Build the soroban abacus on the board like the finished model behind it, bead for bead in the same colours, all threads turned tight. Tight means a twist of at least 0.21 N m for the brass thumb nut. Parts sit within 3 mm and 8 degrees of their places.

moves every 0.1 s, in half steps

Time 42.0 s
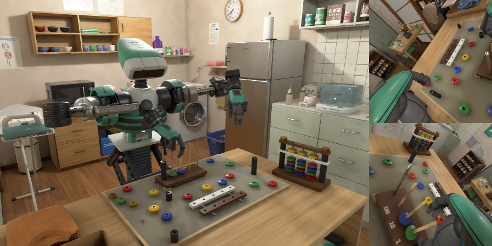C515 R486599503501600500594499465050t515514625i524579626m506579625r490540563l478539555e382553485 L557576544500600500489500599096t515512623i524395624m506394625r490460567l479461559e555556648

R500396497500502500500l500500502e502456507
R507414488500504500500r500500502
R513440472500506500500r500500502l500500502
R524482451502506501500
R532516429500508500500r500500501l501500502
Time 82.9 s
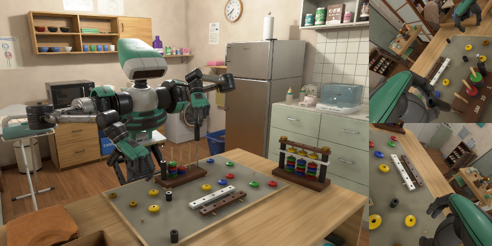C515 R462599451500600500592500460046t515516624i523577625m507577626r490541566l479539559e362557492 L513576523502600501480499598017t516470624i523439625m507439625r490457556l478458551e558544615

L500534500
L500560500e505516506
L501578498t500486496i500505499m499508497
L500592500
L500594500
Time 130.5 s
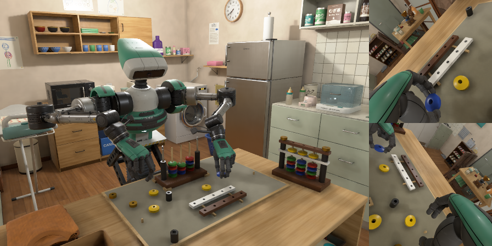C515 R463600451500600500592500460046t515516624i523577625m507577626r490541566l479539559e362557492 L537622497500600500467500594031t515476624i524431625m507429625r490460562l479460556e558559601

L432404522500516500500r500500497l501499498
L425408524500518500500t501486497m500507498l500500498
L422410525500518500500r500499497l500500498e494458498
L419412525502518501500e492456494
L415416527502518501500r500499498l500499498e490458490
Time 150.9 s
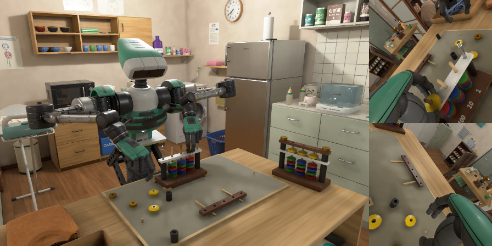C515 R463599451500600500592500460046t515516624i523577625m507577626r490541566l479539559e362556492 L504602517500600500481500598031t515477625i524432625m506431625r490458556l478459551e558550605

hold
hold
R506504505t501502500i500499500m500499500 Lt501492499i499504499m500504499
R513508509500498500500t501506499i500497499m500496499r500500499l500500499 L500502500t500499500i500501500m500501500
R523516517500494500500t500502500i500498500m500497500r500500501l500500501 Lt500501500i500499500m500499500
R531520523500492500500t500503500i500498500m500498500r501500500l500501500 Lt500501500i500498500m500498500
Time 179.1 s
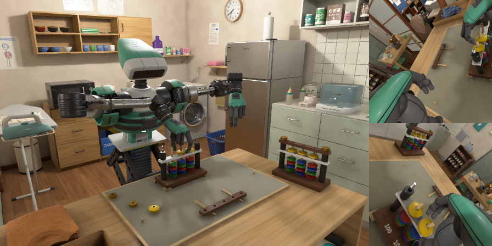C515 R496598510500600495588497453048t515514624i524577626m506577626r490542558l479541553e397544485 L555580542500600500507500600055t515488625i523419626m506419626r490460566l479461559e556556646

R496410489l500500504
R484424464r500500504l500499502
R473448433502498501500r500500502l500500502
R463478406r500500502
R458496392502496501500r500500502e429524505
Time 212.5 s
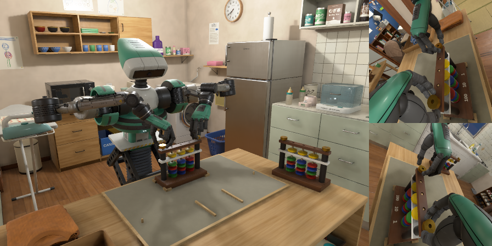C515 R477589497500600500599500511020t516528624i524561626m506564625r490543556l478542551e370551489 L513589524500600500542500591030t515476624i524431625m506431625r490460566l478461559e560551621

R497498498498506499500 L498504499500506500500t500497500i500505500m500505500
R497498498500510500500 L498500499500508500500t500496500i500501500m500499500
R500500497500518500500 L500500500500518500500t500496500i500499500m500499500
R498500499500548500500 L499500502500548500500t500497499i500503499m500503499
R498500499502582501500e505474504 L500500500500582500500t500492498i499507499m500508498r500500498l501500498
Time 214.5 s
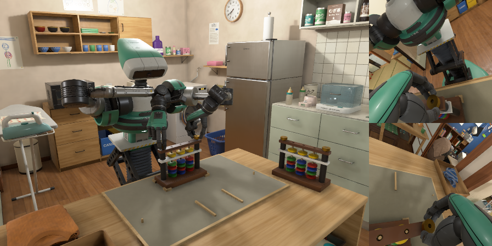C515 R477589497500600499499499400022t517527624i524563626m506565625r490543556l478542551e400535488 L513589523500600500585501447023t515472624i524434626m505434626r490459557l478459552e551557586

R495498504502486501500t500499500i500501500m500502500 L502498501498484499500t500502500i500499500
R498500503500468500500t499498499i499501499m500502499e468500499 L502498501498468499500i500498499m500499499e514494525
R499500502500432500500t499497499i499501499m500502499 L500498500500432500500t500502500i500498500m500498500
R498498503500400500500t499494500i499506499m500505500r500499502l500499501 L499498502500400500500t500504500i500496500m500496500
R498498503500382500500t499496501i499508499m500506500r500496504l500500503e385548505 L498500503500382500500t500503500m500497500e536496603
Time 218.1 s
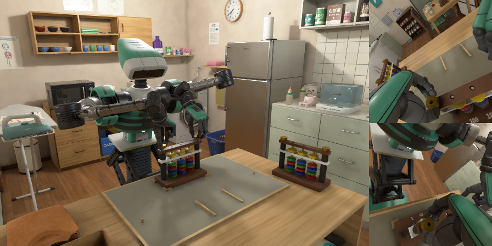C515 R477589496500600499534501594023t514528624i524566625m506566625r490540564l479540558e391554483 L513590523500600501437499578021t516471624i524436625m507434625r490460564l479461558e555538607

R500498503501616498500t503518495i499491498m500492497r500500497 L503498502497616500500t500484495i499507498m499507498r500500497l501500498e524544595
R500498503501614498500t503517495r500500497l501501498 L503498502499612502500t500482495i499508498l500500498
R500498503501610498500l501501498e425484524 L504498501499610502500r500500497l500500498
R500498503501608498500r500500497l501501498 L504498501499608502500t499482495m500508497l500500498
R499498504501606498500t504517495l500500498 L504498501499606502500r500500497l500500498
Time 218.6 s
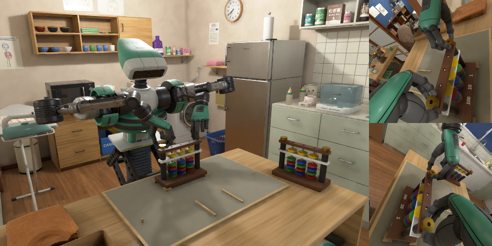C515 R477589496499600500597501525021t514529624i524565625m506565625r490540560l479541555e371551488 L513590524501600501528499596021t516471624i524436625m506434625r491460560l479460554e559548622

R502498504500608500500r500501497l500500498 L506498499499608502500
R502498504500610500500e508464503 L503498500499612502500r499499498l500499498
R502498504500612500500r500501498l500501498 L503498500500614503500
R500498503500616500500 L501498498500616503500
R500498503500618500500t505517495r499501498 L501498498500620503500r500499499l500499499
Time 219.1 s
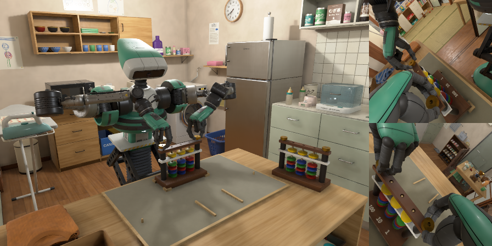C515 R477589497500600501577501436022t514529624i524565626m506565625r490541557l479541552e375543489 L514590524501600500594499534021t516471625i524436625m506434625r490459557l479459552e559555608

R500498503499620502500e612444490 L500498497500622500500e471506391
R502498501499620502500 L498498499500620500500
R502498501499606502500e612456506 L498496499502606501500t498483494r500499499e461490412
R502498501499566502500 L498496499502566501500
L496496499
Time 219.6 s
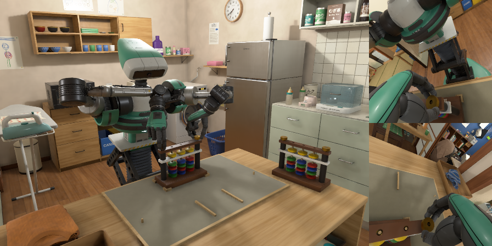C515 R477589497501600500500500400022t515529624i524565626m506565625r490542556l478542551e398533488 L514590523499600499586500448021t515471624i524437625m506434625r490458556l478459551e552555587

R499498502
hold
Rt504515496r500501500 Lt499484496i499507498m500507498r500499500
Rt502507498i499496499m500497499 L497496498t500493498i499503499m500503499
R502498501500496500500t500499500i500501500m500501500r500499500 L498496499501496498500t500501500i500499500m500499500r500501500
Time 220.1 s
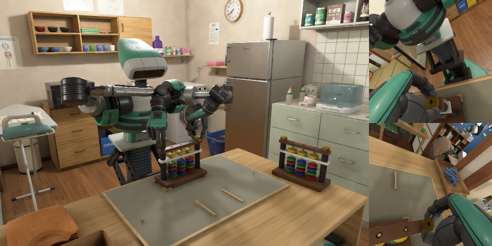C515 R477589497500600500498500400022t515529624i524566626m506565625r490542556l478542551e399533488 L514590524500600499585500447022t515471624i524437625m507434625r490457556l478459551e551555587

R502498501500488500500i500501500r500499500 L498496499501488498500t500501500r500501500
R502498501500480500500t500498500i500502500m500502500 L498496499500480500500t500502500i500498500m500499500
R500498500500452500500t500498500i500502500m500502500 L498498499502452501500t500502500i500498500m500498500
R500500500500416500500t500496500i500504500m500504500 L499500502502416501500t500504500i500496500m500496500e531500570
R497500500498390499500t500496500i500504500m500505500r500499504l500499501 L499500502500388500500t500505500i499493500m500495500r500500503l500500503
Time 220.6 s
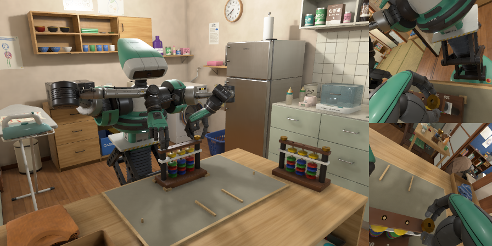C515 R477589497499600501540501408030t515525624i524570626m506570625r490541556l478542551e390536487 L514590523500600500599500487030t515476624i525432626m507430625r490458556l478459551e555555593

R496498502498380499500l501498506e387550509 L498498503500380500500i499493500m500497500r500501504l500501503
R497498500498382499500t500498500m500501500r500499507 L498498503500382500500t500502500i499497500m500499500r500501507l501502506
R498498499498386499500l500499503 L499498502500386500500e513478594
R498500499501390498500r500500504l500500502 L500498500500388500500r500501504l500500503
R500498497501392498500r500500502l500500502 L499498502499392502500i500501500r500500502l500500502
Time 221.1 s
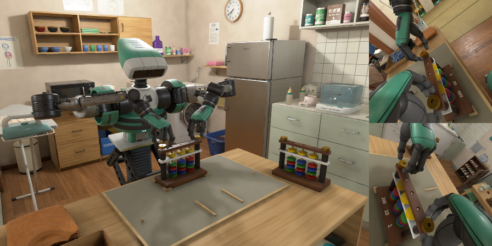C515 R477589497499600499596501474035t515522624i524572626m506572625r490540564l478539557e370547490 L514590523501600501572499569036t515479624i523428626m507428625r490459564l479461557e560551617

R500502497501394498500r500500502 L496500502499394502500r500500502l500500502
R500500497501396498500l500500502 L498500499500394500500
R501500498500396500500r500500501 L500498497500394500500e492460494
R501500498500392500500 L500500497500390500500
R501500498500386500500 L497498498500386500500
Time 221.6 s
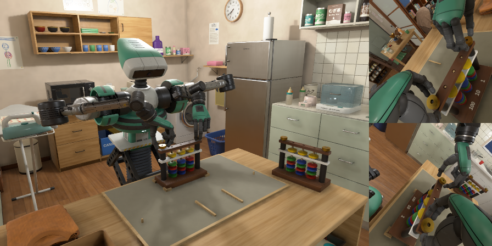C515 R477589497500600500574501567035t515522624i524572626m506572625r490540566l478539559e377552486 L513590524499600500480500598036t515479624i523428626m507428625r490459566l479461559e558544620

R498500499500382500500 L497500498501382498500
R500500500500380500500 L498498496501380498500e464446394
R501500498500380500500e609496493 L500500497501378498500
R501500498500382500500 L498498499501382498500e443454391
R500498500497416500500 L497498500501416498500
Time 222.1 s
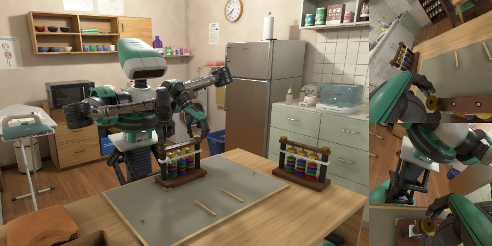C515 R477589496501600501483499599035t515522624i524572626m506572625r490540566l478539559e402554483 L513590523500600499407500537036t515479624i523428626m507428625r490459566l479461559e550533596

R499500502499460502500 L497498500501460498500
L499500502503490500500
hold
L499500502
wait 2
R498502499
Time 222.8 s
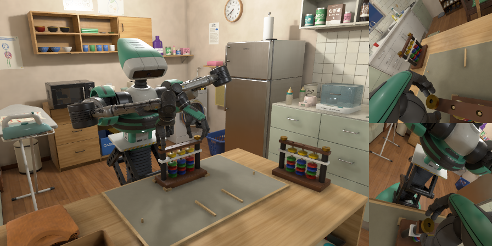C515 R477589496500600500475500597035t515522624i524572626m506572625r490540566l478539559e407554484 L513590523500600500404500528036t515479624i523428626m507428625r490459566l479461559e547531592

hold
hold
hold
R500498500498502499500t500504500i500494500m500495500 L500500500500502500500t500495500i500505500m500505500e501494506
R500498503498506499500t500505500 L503500500500506500500
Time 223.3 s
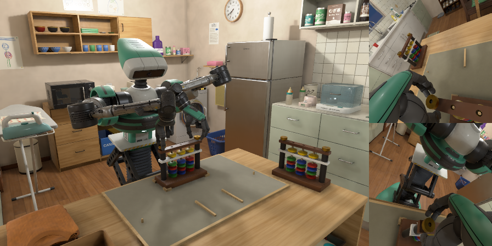C515 R477589496500600500475500597034t515523624i524571626m506571625r490540566l478539559e406554483 L513590523500600500404500529034t515478624i523429626m507429625r490459566l479461559e547531592

R500498503500508500500i500493500m500495500 L503498500500508500500t500495500i500506500m500505500
R500498500500508500500t500504500i500493500m500500499 L500498500500508500500t500495500i500506500m500506500
R500500500500512500500t500504500i500493499 L500500500500512500500t500495500i500506500m500501500
R500500500500524500500t500502499i499497499m500497499 L499500502500522500500i500506500
R500500500500558500500t501508498i498494498m500493499r500500498l501500498e450496498 L499500502500556500500t500496499i500502499m500504498
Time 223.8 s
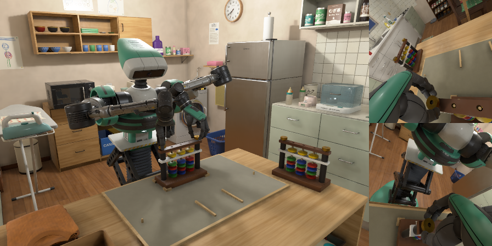C515 R477589496500600500490500599024t514527624i525565626m506567625r490540566l478539559e404554483 L513590523500600500409500542023t515472625i524436626m507432626r490459566l479461559e548531594

R500500500500592500500t502515496i498492497m500491498r500500497 L500500503500592500500t500490497i499505498m499508497r500500498l500500498
R500500500500614500500t502516496i498490497l501500497e396494506 L502500504500614500500t501485495i499507497m499510496r500500497e546542606
R500498500500620500500r500500497 L502500504499620502500t501483495i499508498l501500497
R500498500501618498500r500500497l501500498 L502498504499618502500t499484495i499508497r500500497e527550595
R500498500500614497500t503514496l500500498 L503498502497614500500r500500497l501499498
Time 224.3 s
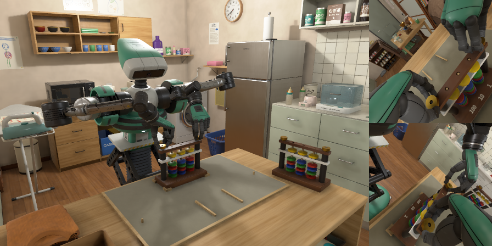C515 R477589497499600500568501573022t514529624i524564626m506566625r490540562l479539556e381553485 L513590523500600501473499596020t517470624i524437626m506434625r490460563l479461556e557541616

R500498500500610497500r500500497l500500498e427482525 L503498502497610500500t498485495l500500498
R500498500501606498500 L503498502499608502500r500500497l500500498
R499498502501606498500i498490497r500501497l500501498 L504498501499606502500l500500498
R499498502500608500500 L504498498499608502500e507542468
R502498501500610500500 L504498498499612502500r499499498l500499498
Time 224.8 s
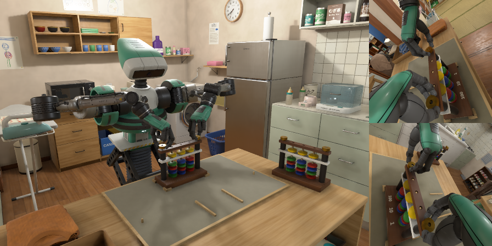C515 R477589497500600500598501480022t515529624i525565626m506566625r490541558l479540553e369549490 L513590524501600500567499574020t517470624i524437625m506434625r491460559l479460553e560550619

R502498501500612500500m499492497r500501498l500501498e536460494 L504498498499614502500
R500498500500616500500 L502496497499616502500
R500498500499618502500 L502498497500618503500t497485496r500499498l500499499
R500498500499620502500r499501499l500501499e612446490 L502498497502622501500e469502390
R500498500499620502500 L500498497500622500500e461490394
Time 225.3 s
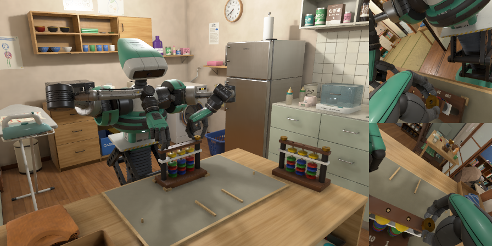C515 R477589497501600500536500407021t515529624i525565626m505566625r490542556l478542551e385538487 L514590524500600500599500483020t516470624i524437625m506434625r490458556l478458551e556556598

R498498499499606502500 L500496497500606500500
R499498502499566502500 L500498497502564501500
Rt501513496r500501500 L497496498502526501500
Rt501509498i498493498m501495499
hold
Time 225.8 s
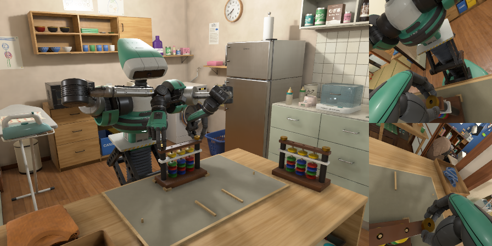C515 R477589497500600499498499400022t516529624i524565626m506566625r490543556l478542551e400534488 L514590523499600500585500447020t516470624i524437625m506434625r490458556l478458551e551555586

Rt501511497i498492498m501494498
L500498500
Lt497485495m501509497r500499500
hold
hold
L500500500
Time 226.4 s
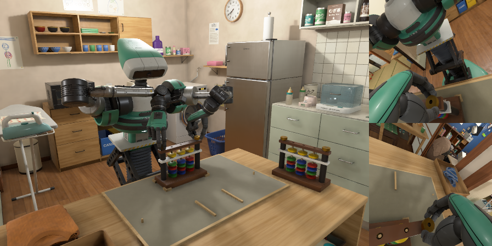C515 R477589497500600499498499400022t516529624i524565626m506566625r490543556l478542551e400534488 L514590524499600500585500447020t514470624i524437625m507433625r490457556l478458551e551555586

hold
hold
hold
R499498502500498500500t500509498i499493498m500495498 L498498499500496500500t500488496i498506498m499508497
R500498500502494501500t500503499i499497499m500498499 L497496498501492498500t500496499i499502499m500503499
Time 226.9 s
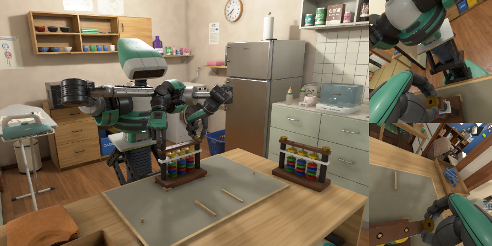C515 R477589497500600499498499400022t516529624i524565626m506566625r490543556l478542551e400534488 L514590524499600500585500447020t514470624i524437625m507433626r490457556l478458551e552555587

R500498500502486501500t500499500i500501500m500501500 L497496498501486498500t500501500i500499500m500499500
R499498502500474500500t500499500m500501500 L497496498501476498500t500501500
R497498500498440499500t500498500i500502500m500502500 L497498498500440500500t500502500i500498500m500498500
R499498502500406500500t500498500i500502500m500502500e404530499 L497498500500404500500t500502500i500498500m500498500e534500579
R497498500500386500500t500495500i500506500m500505500r500500501l500500501 L499498502500384500500t500505500i500495500m500495500r500500501l500500501
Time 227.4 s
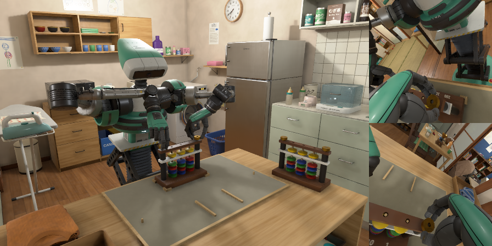C515 R477589497499600500545501411028t516526624i524568626m506569625r490543556l478542551e389537487 L514590523500600500600500493027t514473624i525433625m507430626r490457556l478458551e555556595

R497498500498380499500m500503500r500500503l500498503 L499498502500380500500t501505500i499495500m499496500r500501502e529490606
R497500500500382497500r500499503l501498505 L497498500500382500500i499495500m499499499r500502506l501502505
R498500499500386497500i499501499r500498507l501498506 L496498502500386500500t501502500i499498500r500501504l500501503e511478593
R498500499501390498500r500499504 L498500503499390502500m500501500
R500500497501390498500t499499500r500501504 L499500502499390502500r500500502l501502503
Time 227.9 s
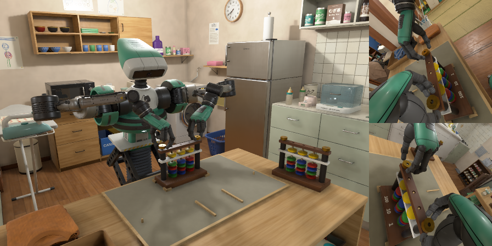C515 R477589497499600499598501479035t516522624i524572625m506572625r490541562l478540557e370548490 L513590524501600500568499573035t515478624i523428625m507428625r490459561l478460555e560552618

R501500498501392498500r500500502l500500502 L500500500500390500500l501502503
R501500496501394498500i500499500r500500502e533514485 L498498499500392500500r500500502l501501504e492460511
R500500497500392500500 L498498499500392500500r500500502l500500502
R500500497500390500500r500499501 L500498497500390500500r500500502
R500502500500386500500r500499501l501499501e589512476 L498500496500384500500r500500502
